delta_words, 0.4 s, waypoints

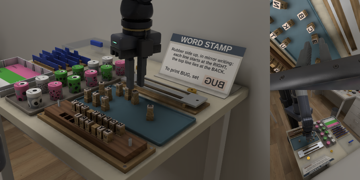R 3 271 640, -1 100 0, 84 1 55, 19. Base. Camera 333, 0 41 91, 100 -1 0

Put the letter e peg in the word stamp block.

R down 27 near 2 tipaway 0 B500500500
